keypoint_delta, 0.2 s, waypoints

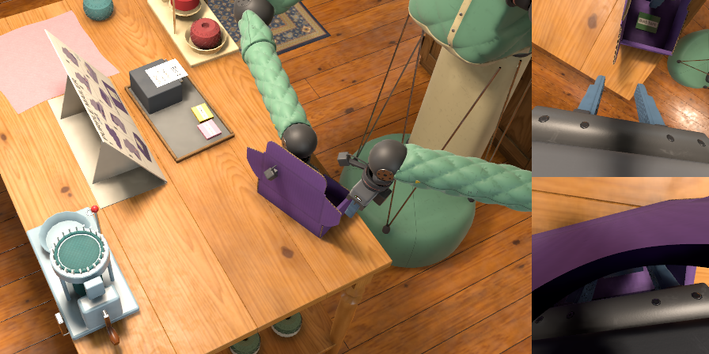R 175 1620 1129, 0 100 1, -76 0 64, 68. L 308 1427 953, -16 98 9, 64 4 76, 45. Base. Camera 1641, 5 81 58, 100 -6 0

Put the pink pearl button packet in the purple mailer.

R499460501499499499499499499 L500500500 B500500500
